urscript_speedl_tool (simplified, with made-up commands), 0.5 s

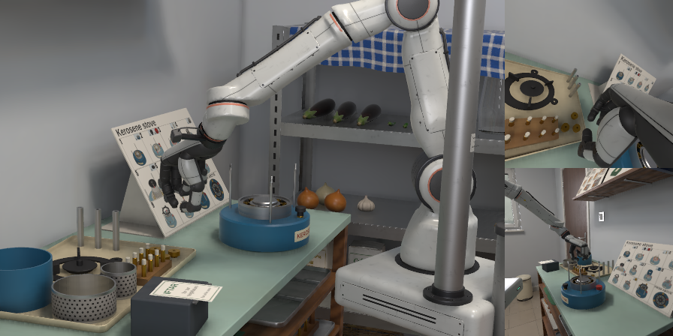R -149 481 1762, -3 100 4, -60 -5 80, 8, tips 24 44 154, 25 86 156, 9 61 105, -14 57 93, -30 56 84. Base. Camera 607, 0 21 98, 100 -2 0

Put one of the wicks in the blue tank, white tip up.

speedl(in_tool([0.080, -0.033, 0.096, -0.02, 0.00, 0.14]), a=5)
rq_move(244)
set_thumb([0.000, 0.000, 0.004])
set_index([0.000, 0.006, 0.004])
set_middle([0.000, 0.000, 0.003])
set_ring([0.000, -0.001, 0.003])
set_little([-0.001, 0.001, 0.002])
set_base([0.000, 0.000, 0.000])
